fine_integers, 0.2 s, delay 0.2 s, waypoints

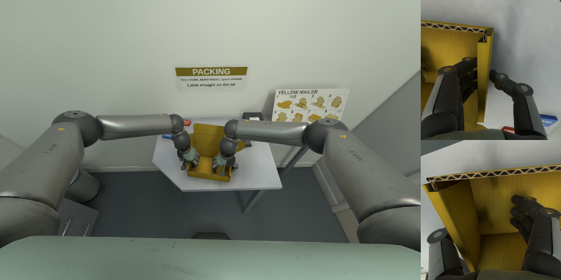R 500 -62 819, 2 2 -100, 14 99 3, 70, tips 0 -45 145, 23 43 146, 0 42 146, -23 43 146. L 528 122 829, 5 -6 -100, 12 99 -6, 3, tips 0 3 141, 23 -17 145, 0 -18 145, -23 -18 145. Base. Head 1 53. Camera 124 3 1566, 61 1 -80, 2 -100 0
50027,-6183,81928,2137,31129,389,6999,0,-4522,14485,2303,4260,14610,0,4247,14635,-2303,4327,14632,52763,12160,82934,1866,30790,-904,345,0,331,14077,2303,-1745,14532,0,-1784,14520,-2303,-1830,14502,0,0,0,209,9201

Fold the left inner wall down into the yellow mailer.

49719,-6501,80610,1982,31069,-290,6712,0,-4025,14486,2303,3987,14842,0,4440,14734,-2303,4372,14609,52851,11710,82562,1879,30804,-837,220,0,435,14078,2303,-1836,14552,0,-1895,14530,-2303,-1850,14416,38,-5,-3,161,9229
